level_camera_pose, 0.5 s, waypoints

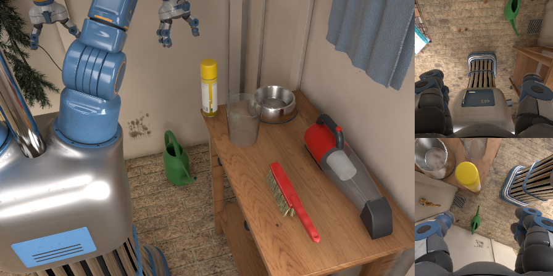R -108 531 1109, 19 95 -26, -81 0 -58, 91, tips 0 -57 117, 15 57 118, -15 57 118. L -497 502 1056, 0 100 0, 96 0 26, 115, tips 0 72 116, 15 -71 117, -15 -71 117. Camera 1602, -2 67 74, 100 4 0
R473633527519595474419500442091t500500500i500500500m500500500 L376626514500600500596500526115t500500500i500500500m500500500

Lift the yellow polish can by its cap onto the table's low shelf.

R475638524563567461447500415085t500502499i500497499m500497499
